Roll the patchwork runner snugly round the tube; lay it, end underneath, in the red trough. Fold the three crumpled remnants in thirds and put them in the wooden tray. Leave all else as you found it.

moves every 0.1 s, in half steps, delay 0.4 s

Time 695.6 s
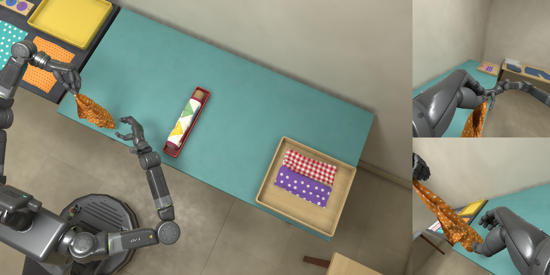C573 R403854370412534532529486595046t514516624i521577626m504577625r488577622l472579610e459857257 L372796388533563430406521474000t513459624i521451625m503451627r487453622l472451609e291812366

hold
hold
hold
hold
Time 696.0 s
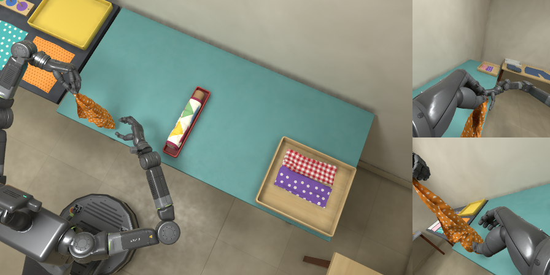C573 R403854370412534532529486595046t514516624i521577626m504577625r488577622l472579610e459857257 L372796388533563430406521474000t513459624i521451625m503451627r487453622l472451609e291812366

hold
hold
hold
hold
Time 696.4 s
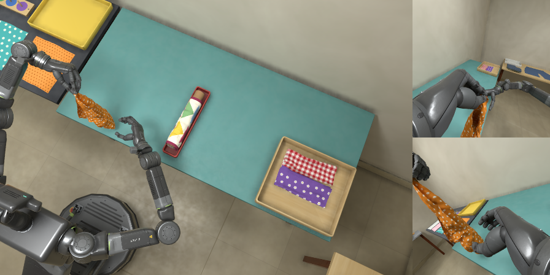C573 R403854370412534532529486595046t514516624i521577626m504577625r488577622l472579610e459857257 L372796388533563430406521474000t513459624i521451625m503451627r487453622l472451609e291812366

hold
hold
hold
hold
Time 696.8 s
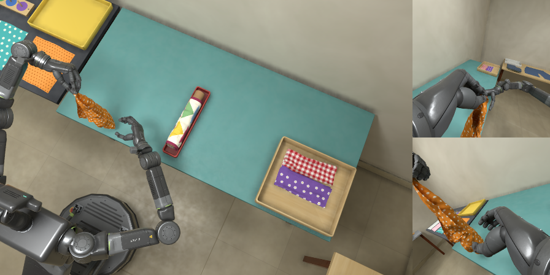C573 R403854370412534532529486595046t514516624i521577626m504577625r488577622l472579610e459857257 L372796388533563430406521474000t513459624i521451625m503451627r487453622l472451609e291812366

hold
hold
hold
hold
hold
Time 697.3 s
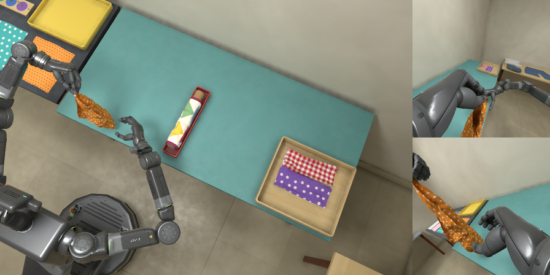C573 R403854370412534532529486595046t514516624i521577626m504577625r488577622l472579610e459857257 L372796388533563430406521474000t513459624i521451625m503451627r487453622l472451609e291812366

hold
hold
hold
hold
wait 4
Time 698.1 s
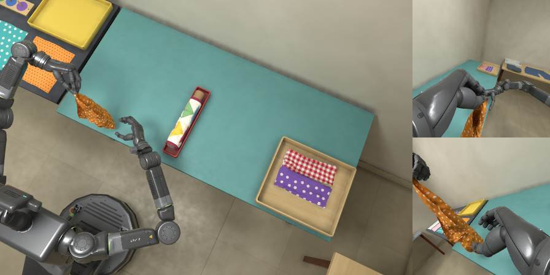C573 R403854370412534532529486595046t514516624i521577626m504577625r488577622l472579610e459857257 L372796388533563430406521474000t513459624i521451625m503451627r487453622l472451609e291812366

hold
hold
hold
hold
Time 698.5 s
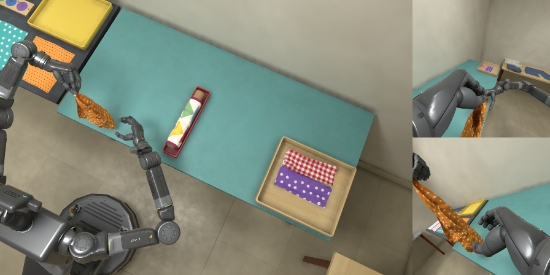C573 R403854370412534532529486595046t514516624i521577626m504577625r488577622l472579610e459857257 L372796388533563430406521474000t513459624i521451625m503451627r487453622l472451609e291812366

hold
hold
hold
hold
hold
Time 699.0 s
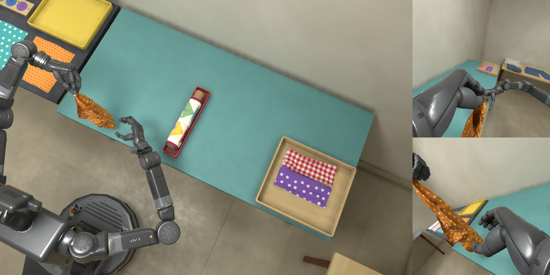C573 R403854370412534532529486595046t514516624i521577626m504577625r488577622l472579610e459857257 L372796388533563430406521474000t513459624i521451625m503451627r487453622l472451609e291812366

hold
hold
hold
hold
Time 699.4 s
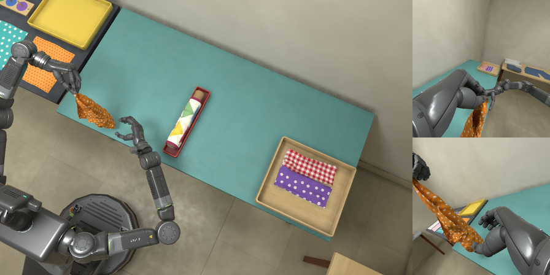C573 R403854370412534532529486595046t514516624i521577626m504577625r488577622l472579610e459857257 L372796388533563430406521474000t513459624i521451625m503451627r487453622l472451609e291812366

hold
hold
hold
hold
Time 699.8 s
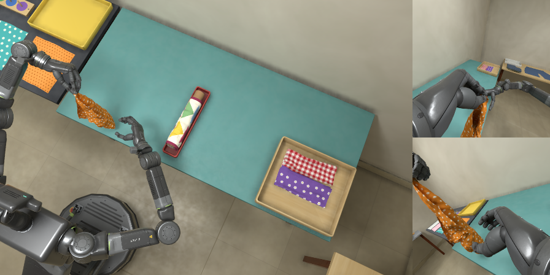C573 R403854370412534532529486595046t514516624i521577626m504577625r488577622l472579610e459857257 L372796388533563430406521474000t513459624i521451625m503451627r487453622l472451609e291812366

hold
hold
hold
hold
hold
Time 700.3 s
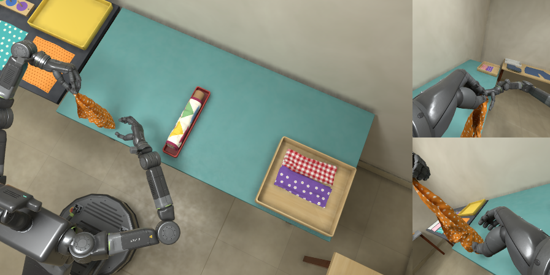C573 R403854370412534532529486595046t514516624i521577626m504577625r488577622l472579610e459857257 L372796388533563430406521474000t513459624i521451625m503451627r487453622l472451609e291812366

hold
hold
hold
hold
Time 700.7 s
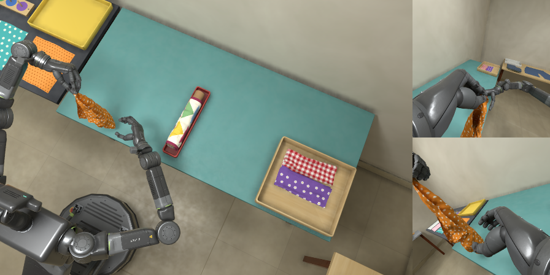C573 R403854370412534532529486595046t514516624i521577626m504577625r488577622l472579610e459857257 L372796388533563430406521474000t513459624i521451625m503451627r487453622l472451609e291812366

hold
hold
hold
hold
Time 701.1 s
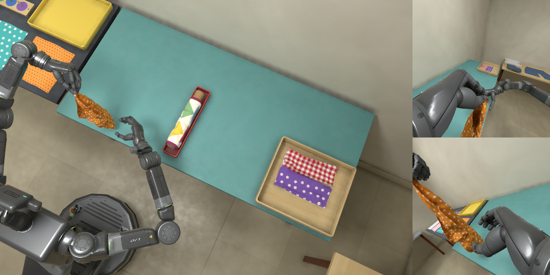C573 R403854370412534532529486595046t514516624i521577626m504577625r488577622l472579610e459857257 L372796388533563430406521474000t513459624i521451625m503451627r487453622l472451609e291812366

hold
hold
hold
hold
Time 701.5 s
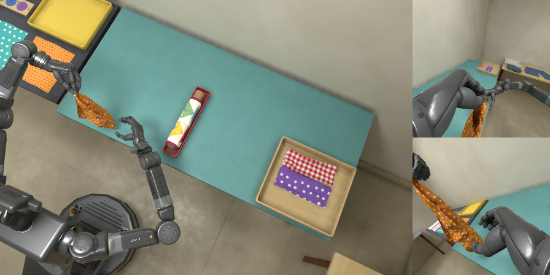C573 R403854370412534532529486595046t514516624i521577626m504577625r488577622l472579610e459857257 L372796388533563430406521474000t513459624i521451625m503451627r487453622l472451609e291812366

hold
hold
hold
hold
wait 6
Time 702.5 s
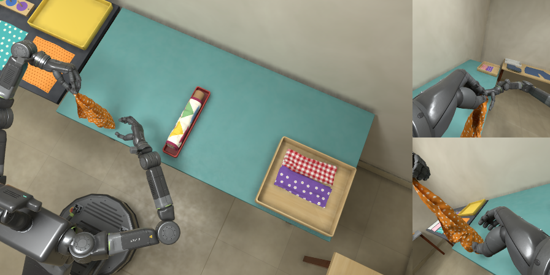C573 R403854370412534532529486595046t514516624i521577626m504577625r488577622l472579610e459857257 L372796388533563430406521474000t513459624i521451625m503451627r487453622l472451609e291812366

hold
hold
hold
hold
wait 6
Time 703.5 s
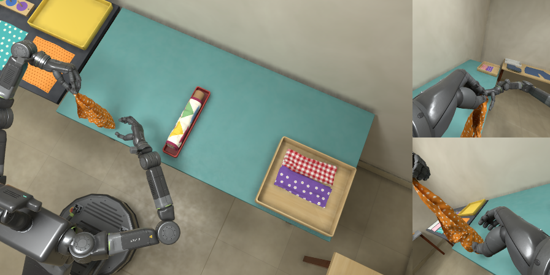C573 R403854370412534532529486595046t514516624i521577626m504577625r488577622l472579610e459857257 L372796388533563430406521474000t513459624i521451625m503451627r487453622l472451609e291812366

hold
hold
hold
hold
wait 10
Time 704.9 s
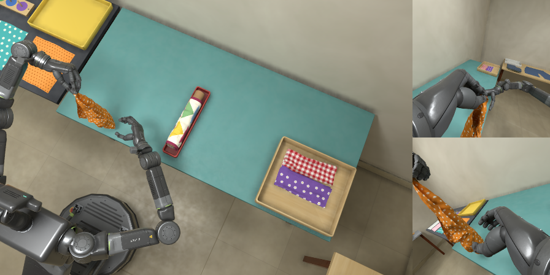C573 R403854370412534532529486595046t514516624i521577626m504577625r488577622l472579610e459857257 L372796388533563430406521474000t513459624i521451625m503451627r487453622l472451609e291812366

hold
hold
hold
hold
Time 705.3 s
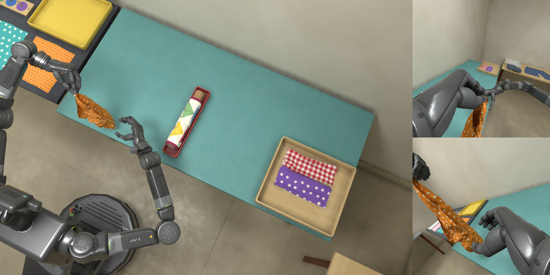C573 R403854370412534532529486595046t514516624i521577626m504577625r488577622l472579610e459857257 L372796388533563430406521474000t513459624i521451625m503451627r487453622l472451609e291812366

hold
hold
hold
hold
hold
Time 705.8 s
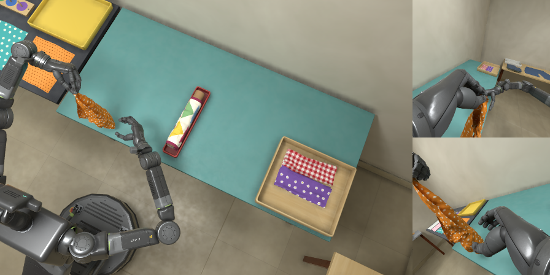C573 R403854370412534532529486595046t514516624i521577626m504577625r488577622l472579610e459857257 L372796388533563430406521474000t513459624i521451625m503451627r487453622l472451609e291812366

hold
hold
hold
hold
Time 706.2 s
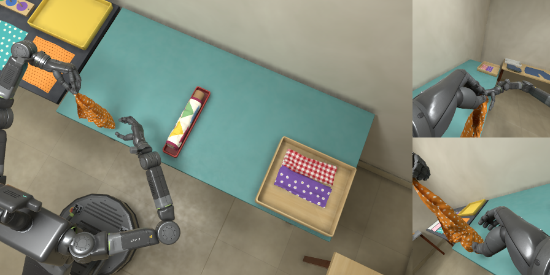C573 R403854370412534532529486595046t514516624i521577626m504577625r488577622l472579610e459857257 L372796388533563430406521474000t513459624i521451625m503451627r487453622l472451609e291812366

hold
hold
hold
hold
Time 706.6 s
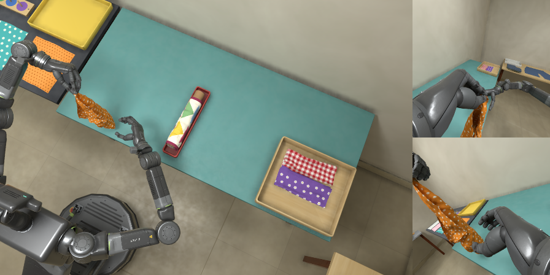C573 R403854370412534532529486595046t514516624i521577626m504577625r488577622l472579610e459857257 L372796388533563430406521474000t513459624i521451625m503451627r487453622l472451609e291812366

hold
hold
hold
hold
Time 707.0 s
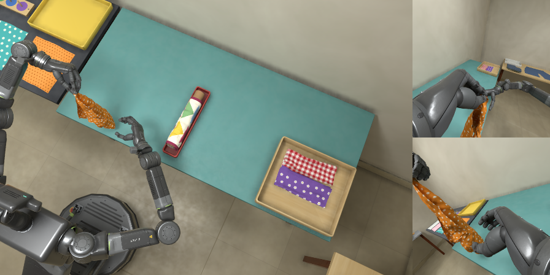C573 R403854370412534532529486595046t514516624i521577626m504577625r488577622l472579610e459857257 L372796388533563430406521474000t513459624i521451625m503451627r487453622l472451609e291812366

hold
hold
hold
hold
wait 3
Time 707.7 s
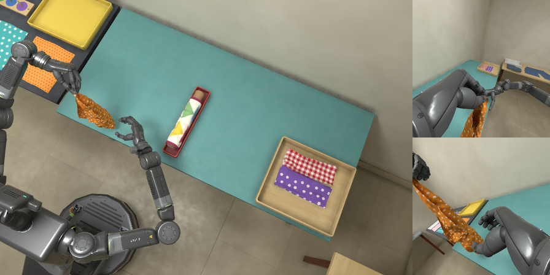C573 R403854370412534532529486595046t514516624i521577626m504577625r488577622l472579610e459857257 L372796388533563430406521474000t513459624i521451625m503451627r487453622l472451609e291812366

hold
hold
hold
hold
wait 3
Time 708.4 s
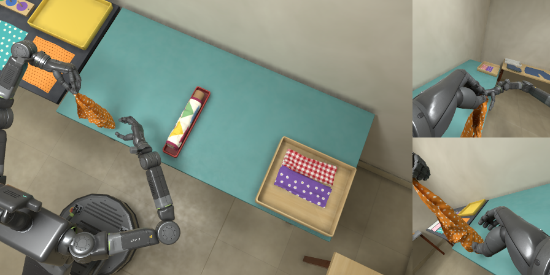C573 R403854370412534532529486595046t514516624i521577626m504577625r488577622l472579610e459857257 L372796388533563430406521474000t513459624i521451625m503451627r487453622l472451609e291812366

hold
hold
hold
hold
hold
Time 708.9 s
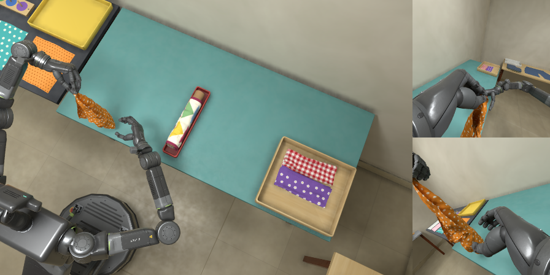C573 R403854370412534532529486595046t514516624i521577626m504577625r488577622l472579610e459857257 L372796388533563430406521474000t513459624i521451625m503451627r487453622l472451609e291812366

hold
hold
hold
R490498502
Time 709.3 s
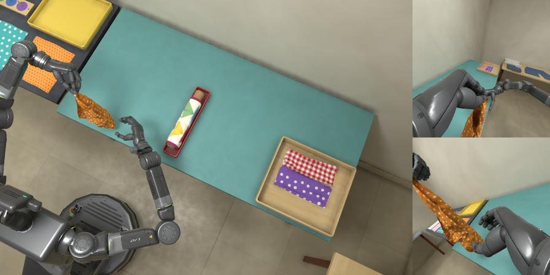C573 R403854370412534532529486595046t514516624i521577626m504577625r488577622l472579610e459857257 L372796388533563430406521474000t513459624i521451625m503451627r487453622l472451609e291812366

R481498506
R469498511498498499500
R460498515496496498500
R457498516495496497500
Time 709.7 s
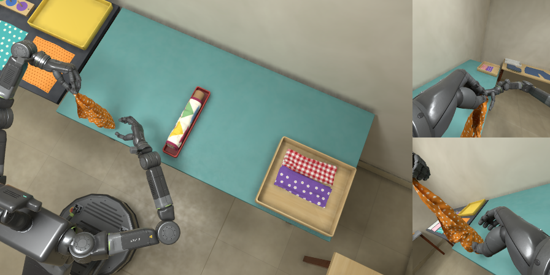C573 R403854370412534532529486595046t514516624i521577626m504577625r488577622l472579610e459857257 L372796388533563430406521474000t513459624i521451625m503451627r487453622l472451609e291812366

R457498516e495480531
R462498511497498496500
R465498506
R469498499
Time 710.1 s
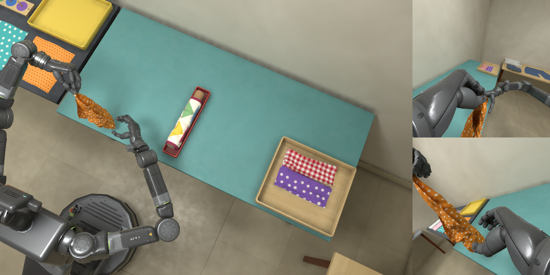C573 R398854372411535530528487595046t514516624i521577626m504577625r488577622l472579610e458857261 L372796388533563430406521474000t513459624i521451625m503451627r487453622l472451609e291812366

R472496497
R473498495
R475498496t501501500m500499500
R477498497
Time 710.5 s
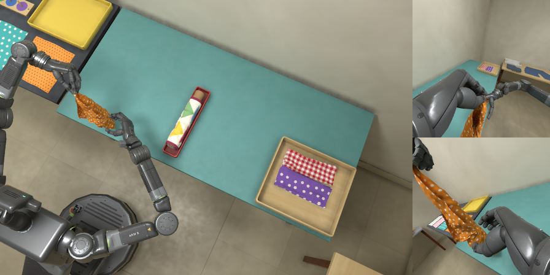C573 R391854374412537528526489596046t514516624i521577626m504577625r488577622l472579610e457853266 L372796388533563430406521475000t513459624i521451625m503451627r487453622l472451609e290812366

R476498498i500499500r500499500l500499500
R476498498t500501500m500499500
R477498497
R481498497
